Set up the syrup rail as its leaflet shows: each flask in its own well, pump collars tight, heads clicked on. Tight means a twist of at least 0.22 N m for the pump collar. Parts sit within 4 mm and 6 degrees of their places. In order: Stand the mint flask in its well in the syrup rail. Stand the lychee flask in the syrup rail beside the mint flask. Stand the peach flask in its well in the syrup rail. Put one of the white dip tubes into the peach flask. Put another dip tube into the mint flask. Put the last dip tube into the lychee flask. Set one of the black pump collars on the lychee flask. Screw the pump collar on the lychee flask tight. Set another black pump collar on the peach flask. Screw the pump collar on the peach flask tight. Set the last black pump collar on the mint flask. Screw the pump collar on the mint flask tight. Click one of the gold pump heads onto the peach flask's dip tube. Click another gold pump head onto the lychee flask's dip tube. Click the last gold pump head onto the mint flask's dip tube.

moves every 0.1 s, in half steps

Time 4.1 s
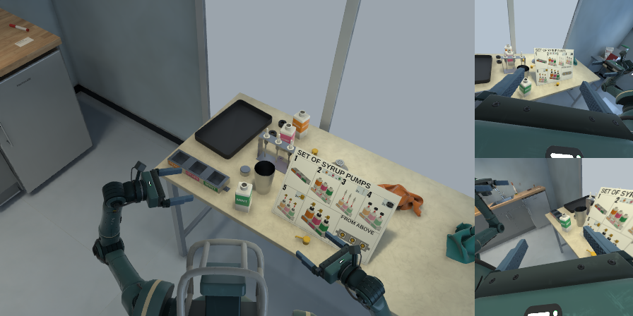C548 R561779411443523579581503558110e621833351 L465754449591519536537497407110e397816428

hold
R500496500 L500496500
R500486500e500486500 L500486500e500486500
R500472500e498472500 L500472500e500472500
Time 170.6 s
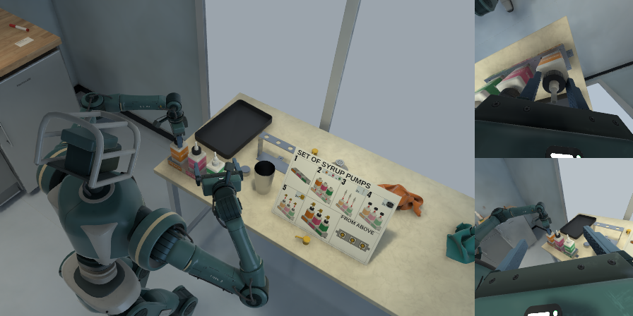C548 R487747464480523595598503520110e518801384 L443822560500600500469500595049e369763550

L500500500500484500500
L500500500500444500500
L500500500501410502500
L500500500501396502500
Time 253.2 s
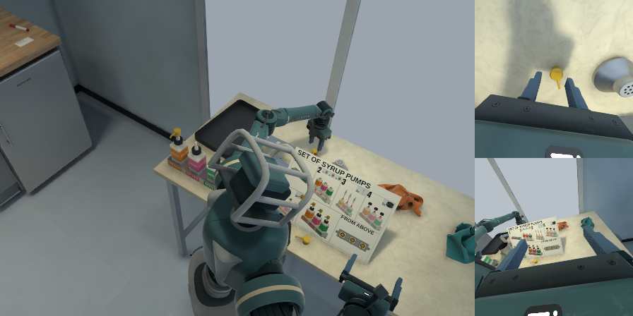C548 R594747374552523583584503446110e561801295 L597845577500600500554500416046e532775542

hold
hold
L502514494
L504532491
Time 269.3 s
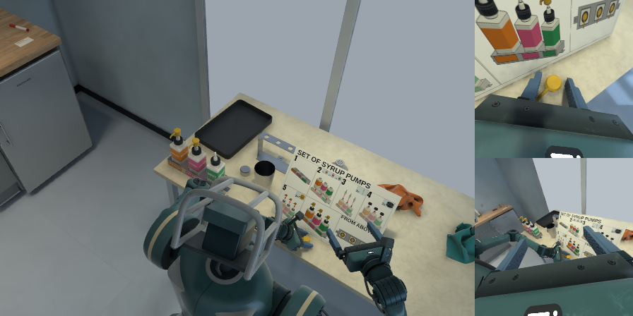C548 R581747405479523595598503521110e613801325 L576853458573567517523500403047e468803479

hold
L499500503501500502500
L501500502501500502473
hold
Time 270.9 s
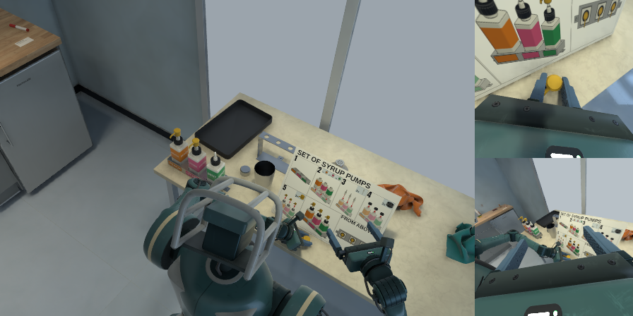C548 R581747405479523595598503521110e613801325 L576851459572567518524500403028e468803479

L470444527500482500500
L449442543500476500500
L433446556500472500500e446472518
L428452563500470500500e442470517
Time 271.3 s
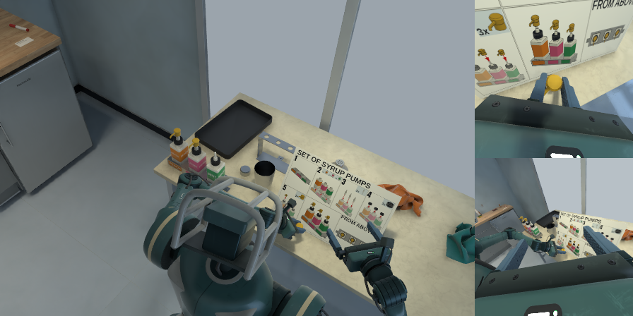C548 R581747405479523595598503521110e613801325 L566839467568567529539500408028e460798482

L424454565500468500500e440470514
L422456566500468500500
L422456566501468502500
L422458566501468502500
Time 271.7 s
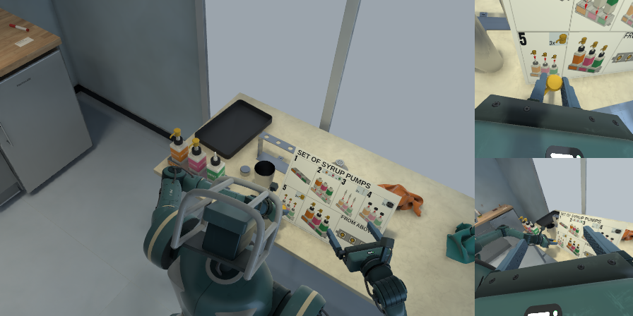C548 R581747405479523595598503521110e613801325 L549829482559567544560500420028e446792485

L422456566500470500500
L420456565500470500500e439468497
L420456565500468500500e446462496
L421456564501468502500
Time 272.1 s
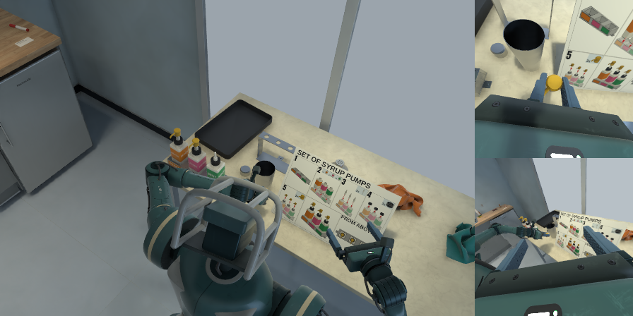C548 R581747405479523595598503521110e613801325 L532820496548567556576500435028e433785484

L421456564501470502500
L420456565500468500500
L420456565500468500500
L421456564501468502500
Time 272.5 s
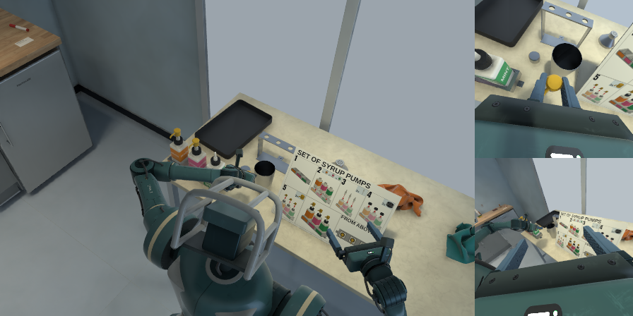C548 R581747405479523595598503521110e613801325 L515811510534567566589500455028e422779482

L421458562501470502500
L421456562500470500500
L419456563500468500500e469474485
L420460560500470500500e474476486
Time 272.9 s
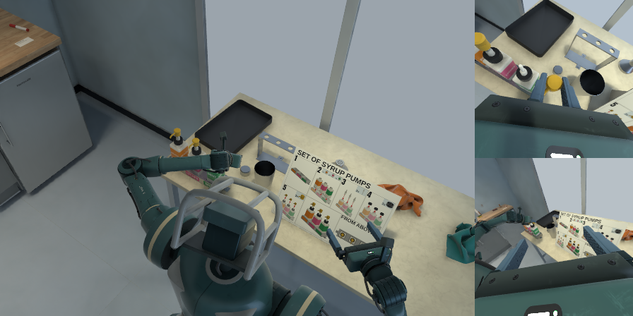C548 R581747405479523595598503521110e613801325 L498801524517568572597500476028e414774478

L426472555500472500500e476486487
L436488548500476500500e482492489
L458508532503482501500
L478522514503490501500
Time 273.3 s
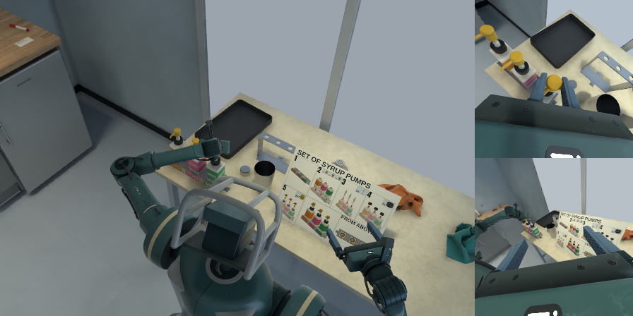C548 R581747405479523595598503521110e613801325 L485798534505568574600500494028e410772476

L493522503501496502500
L498512501500498500500
L502508499
hold
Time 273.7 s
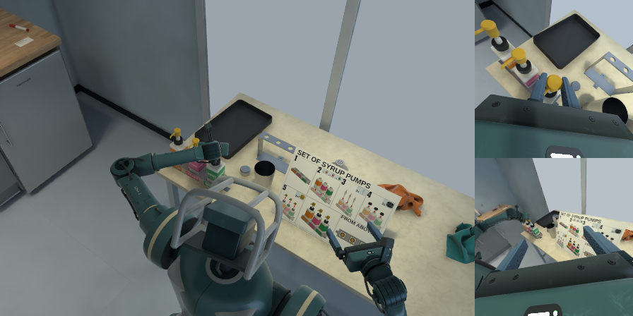C548 R581747405479523595598503521110e613801325 L484802534503567574600500496028e410773476

L502502499
hold
hold
L500504500
L500508500498498501500
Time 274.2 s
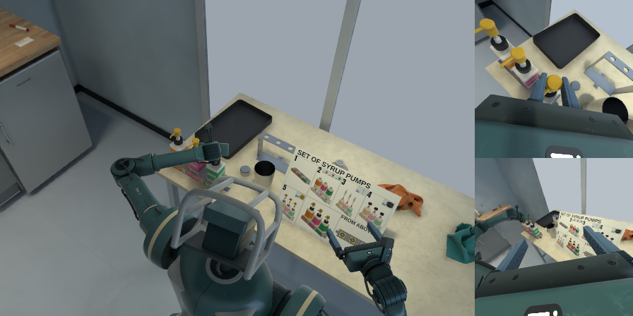C548 R581747405479523595598503521110e613801325 L484802534503567574600500496028e410773476

L500510500
L500512500
L500512500
L500512500
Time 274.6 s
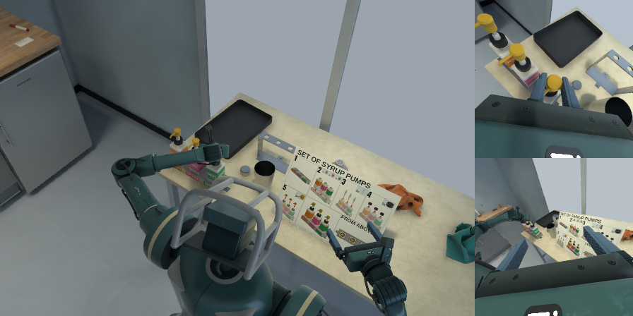C548 R581747405479523595598503521110e613801325 L484805534502568573600501497028e410774476

L500512500
L500512500
L498510501
L500510500
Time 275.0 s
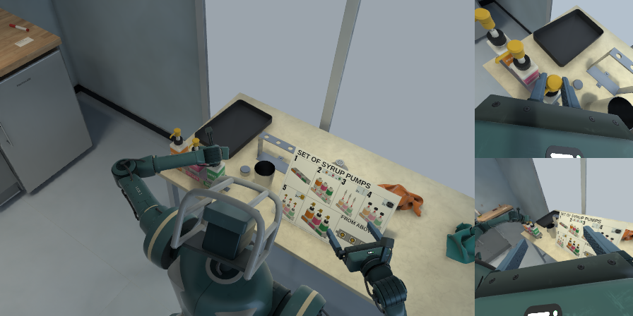C548 R581747405479523595598503521110e613801325 L484807534502568573600501497028e410774476

L500512500
L500514500
L500520500
L500524500
